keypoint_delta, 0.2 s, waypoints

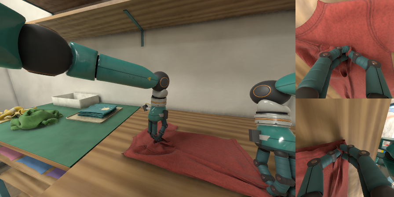R 301 263 166, -13 90 -42, -26 -44 -86, 0, tips 0 -17 143, 12 -4 145, -12 -4 144. L 41 262 362, -1 100 0, 73 0 68, 0, tips 0 14 143, 12 4 144, -12 3 144. Base. Head 18 14. Camera 287, 0 24 97, 100 0 0

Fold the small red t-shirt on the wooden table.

R501499502500500500500500500t500502500i500515501m500515502 L501499501t500501501i500485501m500486501 B500500500
